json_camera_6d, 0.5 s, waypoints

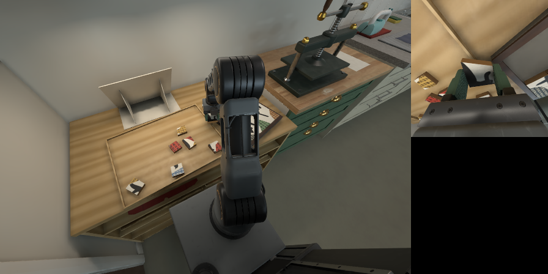R 34 -108 821, -1 59 81, 99 -10 8, 52. Base. Head -27 54. Camera 666, 0 -59 -81
{"arm": {"position": [0.034, -0.108, 0.821], "rotation": [-0.133, -0.802, 0.583, 0.991, -0.104, 0.084], "gripper": 0.052}, "base": [0.000, 0.000, 0.000], "head": [-0.476, 0.943]}

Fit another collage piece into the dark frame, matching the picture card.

{"arm": {"position": [0.158, -0.112, 0.826], "rotation": [0.520, -0.693, 0.500, 0.854, 0.423, -0.304], "gripper": 0.050}, "base": [0.000, 0.000, 0.000], "head": [-0.476, 0.942]}
